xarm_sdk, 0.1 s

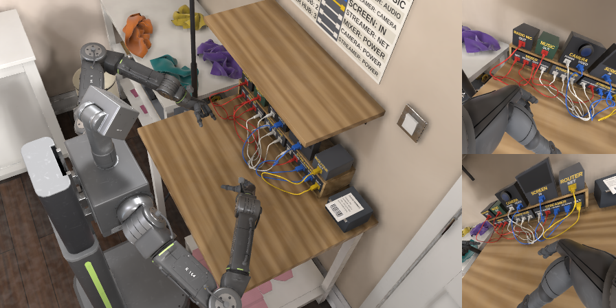R 428 -125 128, -21 86 -47, 91 0 -41, 81, tips 12 -11 103, 20 87 105, 5 90 105, -8 34 56, -18 33 50. L 484 177 134, 11 -80 -59, -82 -40 40, 59, tips 13 10 103, 13 -86 105, 5 -37 62, -8 -34 55, -18 -33 50. Base. Camera -67 -842 1395, 34 52 -78, 86 -50 4
right.set_servo_cartesian([428.0, -124.6, 128.2, -139.1, -51.5, 56.0])
right.set_gripper_position(850)
right.move_thumb(12.2, -10.9, 103.0)
right.move_index(19.8, 86.8, 105.1)
right.move_middle(5.0, 89.5, 104.9)
right.move_ring(-8.3, 34.2, 55.6)
right.move_little(-17.6, 33.1, 50.1)
left.set_servo_cartesian([483.6, 177.4, 134.2, 145.8, -44.4, -38.3])
left.set_gripper_position(624)
left.move_thumb(12.6, 10.5, 103.0)
left.move_index(13.3, -85.7, 104.9)
left.move_middle(5.1, -36.8, 62.2)
left.move_ring(-8.1, -33.7, 55.3)
left.move_little(-18.2, -33.2, 49.9)
base.move(0.0, 0.0, 0.0)

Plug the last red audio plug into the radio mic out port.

right.set_servo_cartesian([428.0, -124.7, 128.2, -139.2, -51.4, 56.0])
right.move_thumb(12.2, -10.8, 103.0)
right.move_index(19.9, 88.4, 104.4)
right.move_middle(5.0, 89.7, 104.9)
right.move_little(-17.3, 33.2, 50.3)
left.set_servo_cartesian([456.4, 151.5, 129.4, 142.5, -48.0, -47.4])
left.set_gripper_position(625)
left.move_thumb(12.9, 10.5, 102.7)
left.move_index(13.3, -89.1, 103.6)
left.move_middle(5.1, -36.7, 61.6)
left.move_ring(-8.1, -33.8, 54.9)
left.move_little(-17.9, -33.3, 49.2)
